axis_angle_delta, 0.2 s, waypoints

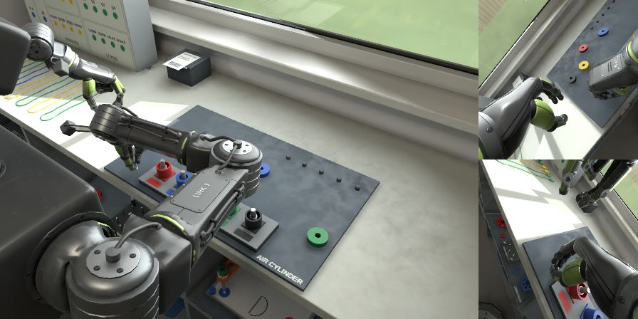R 374 213 50, 0 0 -100, 82 58 0, 9, tips 15 34 124, 24 58 125, 6 58 125, -10 40 61, -21 39 55. L 408 320 158, -1 0 -100, -94 34 1, 31, tips 15 -24 124, 24 -70 125, 6 -70 125, -10 -40 66, -21 -39 60. Base. Camera -62 -485 709, 59 48 -65, 61 -79 -2

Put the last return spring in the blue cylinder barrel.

right position: 0.3 -1.3 3.1; rotation: 0.05 -0.19 0.98 0.4; gripper: 0.0; thumb: 0.1 0.9 -0.2; index: -0.1 -0.3 -0.1; middle: -0.1 -0.4 -0.2; ring: 0.0 0.1 -0.3; little: 0.0 0.1 -0.2
left position: 0.0 0.0 0.0; rotation: 0.15 -0.02 -0.99 0.6; thumb: 0.0 0.0 0.0; middle: 0.0 0.0 0.0; ring: 0.0 0.0 -0.1; little: 0.0 -0.1 -0.1
base: 0.0 0.0 0.0
